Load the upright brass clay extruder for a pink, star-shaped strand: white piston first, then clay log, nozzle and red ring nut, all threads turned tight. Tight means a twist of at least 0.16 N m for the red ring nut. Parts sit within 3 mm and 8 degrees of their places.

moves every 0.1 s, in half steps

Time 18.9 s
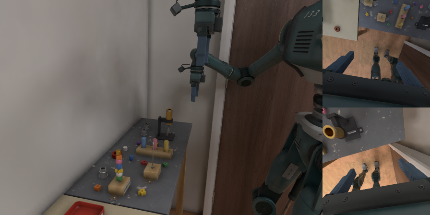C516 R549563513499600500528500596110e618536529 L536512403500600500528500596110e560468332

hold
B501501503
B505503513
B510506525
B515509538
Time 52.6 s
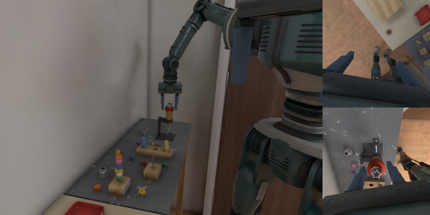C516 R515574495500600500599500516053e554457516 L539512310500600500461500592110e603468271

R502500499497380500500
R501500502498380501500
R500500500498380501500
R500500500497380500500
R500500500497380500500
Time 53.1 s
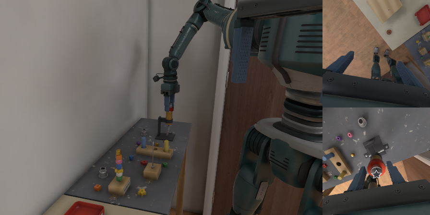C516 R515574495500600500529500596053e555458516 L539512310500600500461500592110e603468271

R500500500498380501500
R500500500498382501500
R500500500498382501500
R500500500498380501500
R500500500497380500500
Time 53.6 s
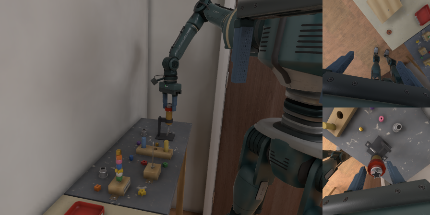C516 R515574495500600500426500568053e555458517 L539512310500600500461500592110e603468271

R500500500497380500500
R500500500498380501500
R500500500498380501500
R500500500498380501500
R500500500497380500500
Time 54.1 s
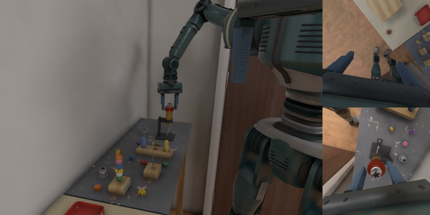C516 R515574495500600500407500463053e555458517 L539512310500600500461500592110e603468271

R500500500497382500500
R498500501498382501500
R500500500498380501500
R500500500497380500500
R500500500497380500500
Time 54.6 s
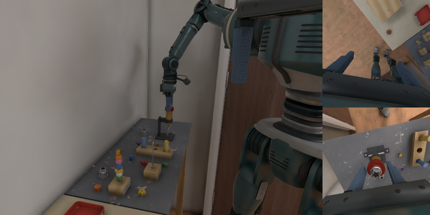C516 R515574495500600500482500402053e555458517 L539512310500600500461500592110e603468271

R500500500498396501484
R500500500498480501500
R500500500500570500500
R502500499502612499500
R502500499502618499500
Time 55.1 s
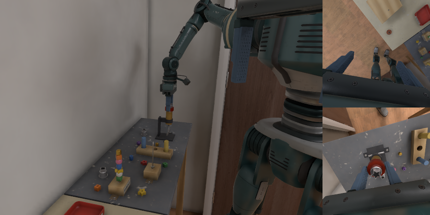C516 R515574496500600499467499406043e555458517 L539512310500600500461500592110e603468271

R502500499503620497500
R500500500503620497500
R500500500503620497500
R500500500503620497500
R502500499503620497500
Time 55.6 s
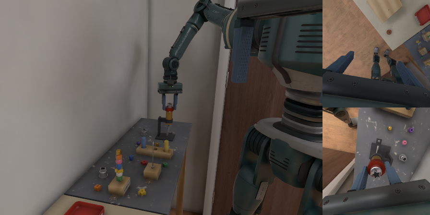C516 R515574496499600499402499478043e555458516 L539512310500600500461500592110e603468271

R502500499503620497500
R502500499502620496500
R500500500500620497500
R500500500502620499500
R500500500502620499500e501506502
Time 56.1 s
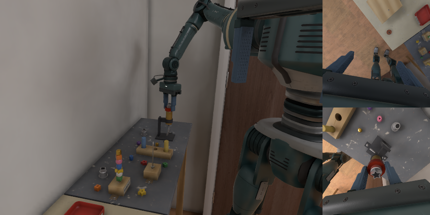C516 R515574496499600500438500578043e554457516 L539512310500600500461500592110e603468271

R500500500502620499500
R500500500502620499500
R500500500502620499500
R500500500503620497500
R500500500503620497500
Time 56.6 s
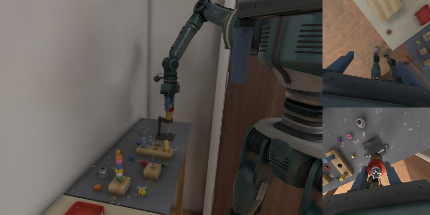C516 R515574496500600499544501590043e555458516 L539512310500600500461500592110e603468271

R500500500504620499500
R500500500504620499500
R500500500503620497500
R500500500503620497500
R500500500503620497500
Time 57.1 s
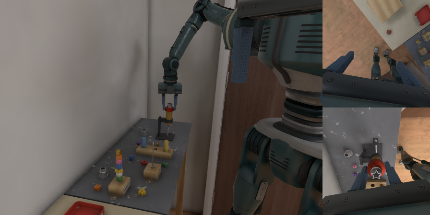C516 R515574496499600500599501489043e554457516 L539512310500600500461500592110e603468271

R500500500502620499500
R500500500502612499500
R500500500500570497500
R500498500499526498500
hold
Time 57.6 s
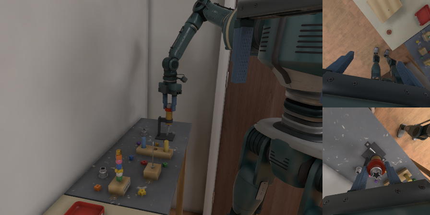C516 R515574496500600500572500431043e554457516 L539512310500600500461500592110e603468271

R500498500500500500500
hold
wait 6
R500496500499450498510
R500496500497400500500
R502500499498382501500
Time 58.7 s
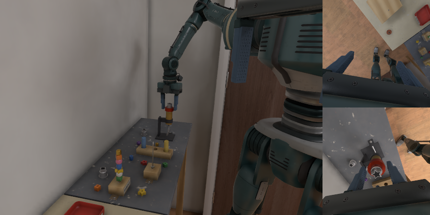C516 R515574496500600500596500471053e554457516 L539512310500600500461500592110e603468271

R502502499498380501500
R502500499497380500500
R500500500497380500500
R501500502497380500500
R501500502497380500500
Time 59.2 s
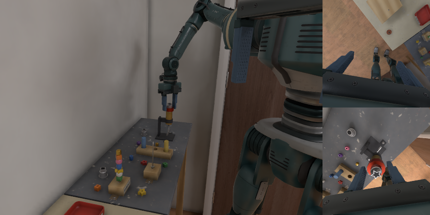C516 R515574496500600500567500574053e554457516 L539512310500600500461500592110e603468271

R500500500498380501500
R500500500498380501500
R500500500497382500500
R500500500497382500500
R499500498498380501500
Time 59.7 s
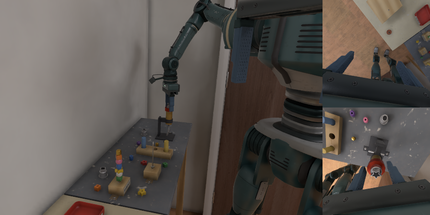C516 R515574496500600500463500593053e555458516 L539512310500600500461500592110e603468271

R499500498498380501500
R500500500498380501500
R500500500497380500500
R500500500497380500500
R500500500498380501500
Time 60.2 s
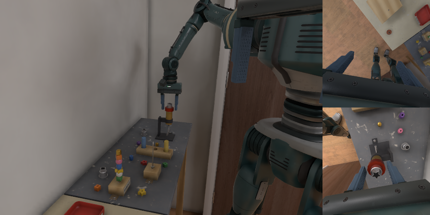C516 R515574496500600500400500507053e555458517 L539512310500600500461500592110e603468271

R500500500498380501500
R500500500497380500500
R498500501497380500500
R500500500498382501500
R500500500497382503500
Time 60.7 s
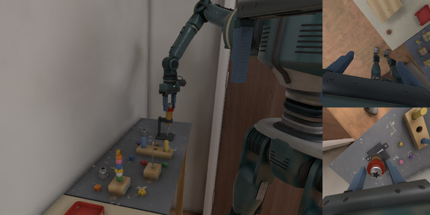C516 R515574495500600500450500413053e555458517 L539512310500600500461500592110e603468271

R500500500497380500500
R501500502497380500500
R500500500498396501484
R500500500500480500500
R500500500502570499500
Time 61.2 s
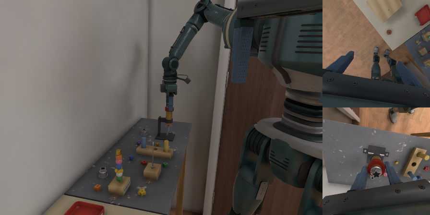C516 R515574496500600500510500400044e555458517 L539512310500600500461500592110e603468271

R500500500502612499500
R500500500503618500500
R500500500503620500500
R500500500503620497500
R500500500503620497500
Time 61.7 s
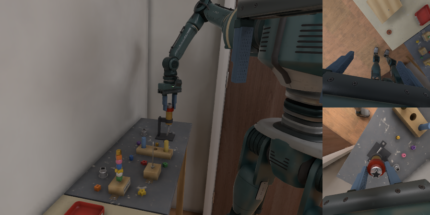C516 R515574496500600499415499447043e555458517 L539512310500600500461500592110e603468271

R500500500503620497500
R502500499503620497500
R502500499503620497500
R502500499503620497500
R500500500500620497500
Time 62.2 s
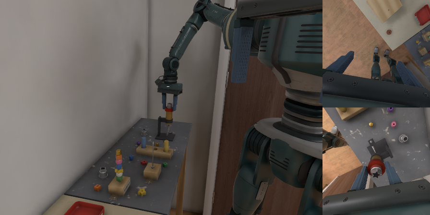C516 R515574496499600500410499544043e554457516 L539512310500600500461500592110e603468271

R500500500500620497500e504506505
R500500500502620499500
R500500500502620499500
R500500500502620499500
R500500500502620499500
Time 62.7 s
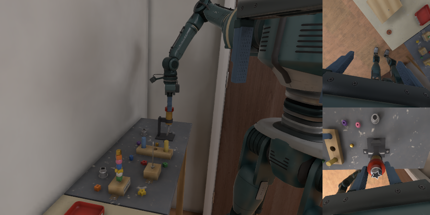C516 R515574496500600499512501599043e555458517 L539512310500600500461500592110e603467271

R500500500503620497500
R500500500503620497500
R500500500504620499500
R500500500504620499500
R500500500503620497500
